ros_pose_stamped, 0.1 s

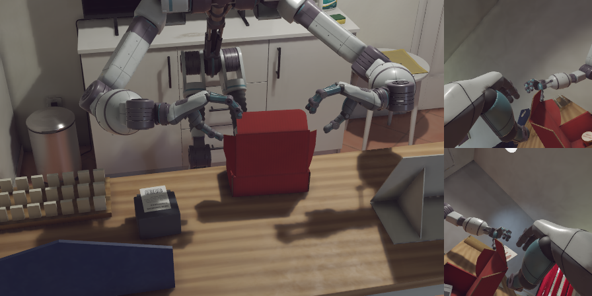R 811 -116 1043, 25 79 -56, 11 56 82, 75, tips 21 10 153, 30 105 154, 6 105 154. L 831 159 1046, 15 -80 -58, -1 59 -81, 74, tips 21 -11 153, 30 -105 155, 5 -105 155. Base. Camera 2258 -397 1902, -83 15 -54, 18 98 0
right_pose: {position: {x: 0.8113, y: -0.1162, z: 1.0426}, orientation: {x: 0.106, y: 0.878, z: 0.459, w: 0.086}}
right_gripper: {position: 0.0747}
right_thumb: {thumb_x: 0.0213, thumb_y: 0.0101, thumb_z: 0.1533}
right_index: {index_x: 0.0299, index_y: 0.1053, index_z: 0.1544}
right_middle: {middle_x: 0.0056, middle_y: 0.1052, middle_z: 0.1543}
left_pose: {position: {x: 0.8313, y: 0.1593, z: 1.0456}, orientation: {x: -0.038, y: 0.888, z: -0.453, w: 0.065}}
left_gripper: {position: 0.0743}
left_thumb: {thumb_x: 0.0213, thumb_y: -0.0105, thumb_z: 0.1529}
left_index: {index_x: 0.0297, index_y: -0.1053, index_z: 0.1546}
left_middle: {middle_x: 0.0053, middle_y: -0.1052, middle_z: 0.1546}
base: {forward: 0.0000, left: 0.0000, turn_left: 0.000}

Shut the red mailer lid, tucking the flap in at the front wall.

right_pose: {position: {x: 0.8087, y: -0.1166, z: 1.0416}, orientation: {x: 0.114, y: 0.876, z: 0.461, w: 0.081}}
right_gripper: {position: 0.0748}
right_thumb: {thumb_x: 0.0214, thumb_y: 0.0098, thumb_z: 0.1533}
right_index: {index_x: 0.0298, index_y: 0.1050, index_z: 0.1545}
right_middle: {middle_x: 0.0056, middle_y: 0.1054, middle_z: 0.1543}
left_pose: {position: {x: 0.8288, y: 0.1581, z: 1.0431}, orientation: {x: -0.039, y: 0.887, z: -0.456, w: 0.057}}
left_gripper: {position: 0.0744}
left_thumb: {thumb_x: 0.0213, thumb_y: -0.0102, thumb_z: 0.1529}
left_index: {index_x: 0.0297, index_y: -0.1048, index_z: 0.1546}
left_middle: {middle_x: 0.0054, middle_y: -0.1047, middle_z: 0.1547}
base: {forward: 0.0001, left: 0.0000, turn_left: 0.000}
